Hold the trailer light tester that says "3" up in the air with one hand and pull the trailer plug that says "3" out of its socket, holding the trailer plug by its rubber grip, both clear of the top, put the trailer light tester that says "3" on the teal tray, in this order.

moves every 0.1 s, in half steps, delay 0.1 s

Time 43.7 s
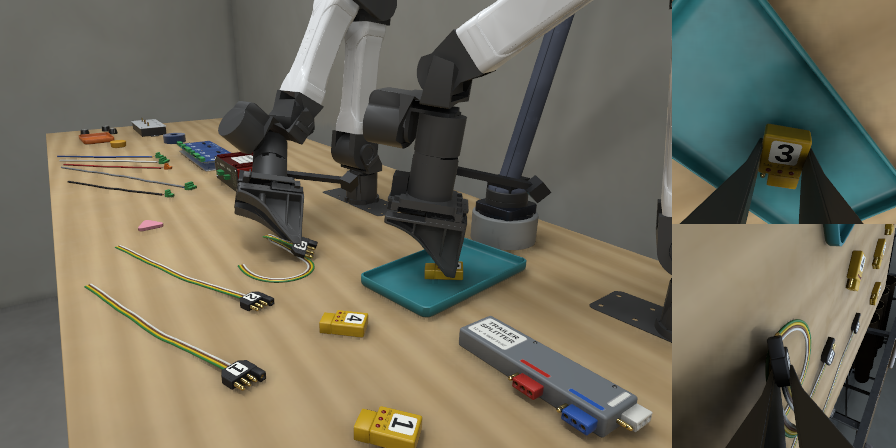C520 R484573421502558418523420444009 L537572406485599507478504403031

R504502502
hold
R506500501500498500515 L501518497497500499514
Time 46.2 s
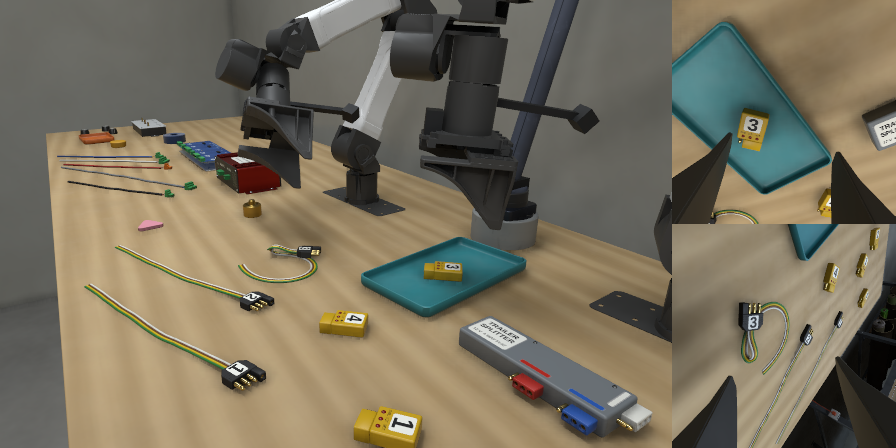C520 R486550439505567426526427436075 L546551397487599504487503401075

hold
hold
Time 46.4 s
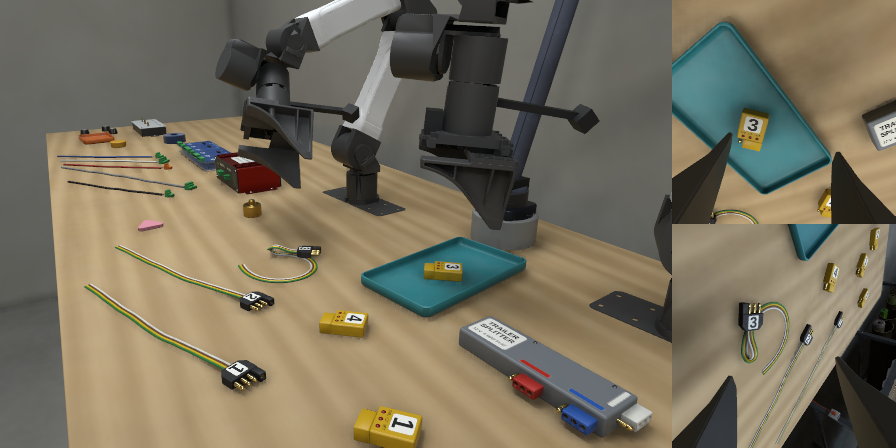C520 R486550439505567426526427436075 L546551397487599504487503401075

hold
hold
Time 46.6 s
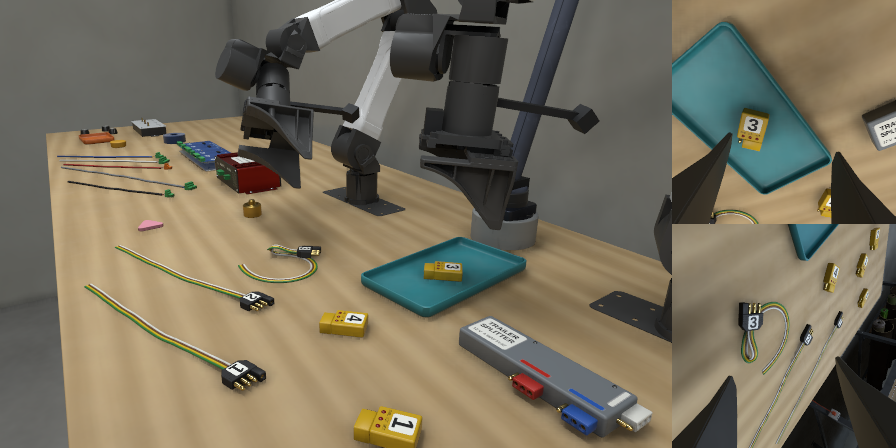C520 R486550439505567426526427436075 L546551397487599504487503401075

done
